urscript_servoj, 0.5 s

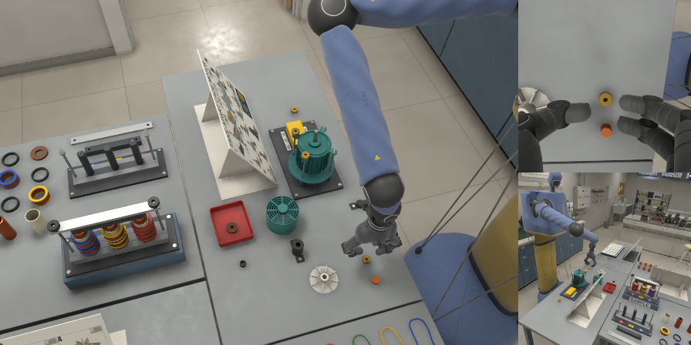R joints 84 18 -119 110 -63 -13 2, 574 -7 65, -3 -1 -100, -100 5 3, 32, tips 0 -28 159, 15 26 160, -15 27 160. Torso joints 884. Base. Camera 1033 485 1357, -15 -54 -83, -96 27 0
servoj([1.4748, 0.3200, -2.0698, 1.9171, -1.1077, -0.2320, 0.0413])
rq_move(202)
set_thumb([0.000, -0.028, 0.159])
set_index([0.015, 0.026, 0.160])
set_middle([-0.015, 0.027, 0.160])
set_torso([0.884])
set_base([0.000, 0.000, 0.0000])

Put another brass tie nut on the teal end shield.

servoj([1.4528, 0.3067, -2.0842, 1.8956, -1.0826, -0.2527, -0.0037])
set_base([0.000, 0.000, 0.0001])
